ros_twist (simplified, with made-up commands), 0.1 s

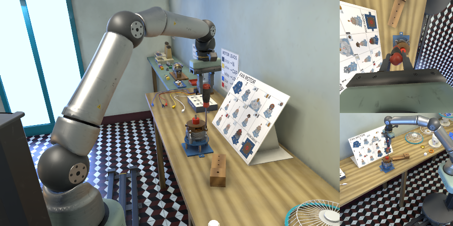R 592 -266 277, 0 0 -100, -51 86 0, 31. Base. Camera -439 -409 610, 89 25 -38, 25 -97 -7

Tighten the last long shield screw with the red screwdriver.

twist: {linear: {x: -0.002, y: 0.004, z: -0.005}, angular: {x: 0.00, y: 0.01, z: -2.09}}
gripper: {position: 0.022}
cmd_vel: {linear: {x: 0.000, y: 0.000}, angular: {z: 0.00}}
